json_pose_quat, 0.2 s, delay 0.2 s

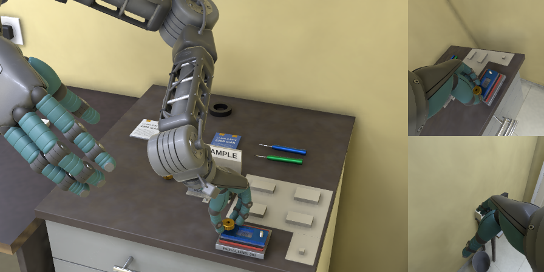R 571 -60 1243, 46 52 -72, 81 -58 10, 96, tips 15 -12 123, 21 106 124, 4 106 125, -13 107 122. L 476 296 848, 1 -1 -100, -16 -99 1, 26, tips 15 -26 125, 24 -68 125, 6 -68 125, -10 -40 66. Base. Camera 966 -362 1547, -54 65 -53, 77 64 -1
{"right": {"position": [0.571, -0.060, 1.243], "rotation": [0.128, -0.818, -0.438, -0.349], "gripper": 0.096, "thumb": [0.015, -0.012, 0.123], "index": [0.021, 0.106, 0.124], "middle": [0.004, 0.106, 0.125], "ring": [-0.013, 0.107, 0.122]}, "left": {"position": [0.476, 0.296, 0.848], "rotation": [0.004, 0.997, -0.079, 0.005], "gripper": 0.026, "thumb": [0.015, -0.026, 0.125], "index": [0.024, -0.068, 0.125], "middle": [0.006, -0.068, 0.125], "ring": [-0.010, -0.040, 0.066]}, "base": [0.000, 0.000, 0.000]}

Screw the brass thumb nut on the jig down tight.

{"left": {"position": [0.474, 0.296, 0.848], "rotation": [0.001, 1.000, 0.009, 0.001], "index": [0.023, -0.068, 0.126], "middle": [0.006, -0.067, 0.125], "ring": [-0.010, -0.040, 0.065]}}
